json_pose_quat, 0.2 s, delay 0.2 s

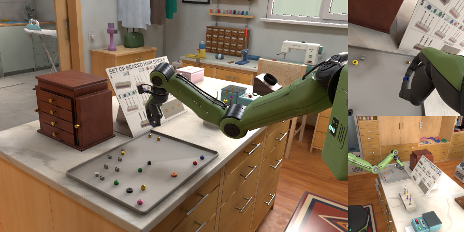R 582 -421 93, -17 15 -97, 48 -85 -22, 3, tips 18 33 106, 19 58 108, 6 45 65, -10 42 58. Base. Camera 412 627 551, 9 -93 -36, -99 -11 4
{"arm": {"position": [0.582, -0.421, 0.093], "rotation": [0.096, -0.960, -0.255, 0.065], "gripper": 0.003, "thumb": [0.018, 0.033, 0.106], "index": [0.019, 0.058, 0.108], "middle": [0.006, 0.045, 0.065], "ring": [-0.010, 0.042, 0.058]}, "base": [0.000, 0.000, 0.000]}

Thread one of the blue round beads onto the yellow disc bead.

{"arm": {"position": [0.533, -0.517, 0.111], "rotation": [0.078, -0.989, -0.102, 0.074], "gripper": 0.000, "thumb": [0.018, 0.036, 0.105], "index": [0.019, 0.054, 0.106], "ring": [-0.010, 0.041, 0.058]}}
